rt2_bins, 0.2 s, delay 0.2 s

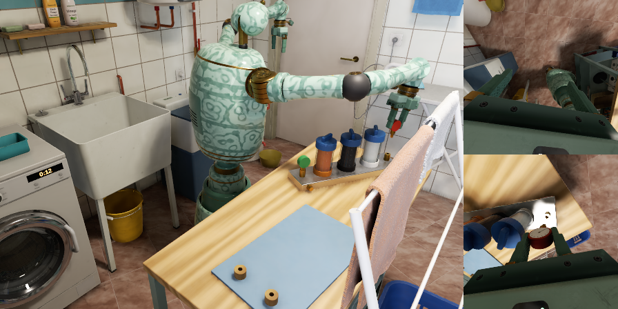R 526 -446 1031, -17 0 -99, 99 0 -17, 42. L 482 426 1168, 0 0 -100, 0 -100 0, 110. Base. Camera -469 -1319 1539, 31 82 -47, 93 -36 -1

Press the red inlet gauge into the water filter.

0 128 128 115 128 128 127 176 128 128 128 128 128 128 0 128 128 128
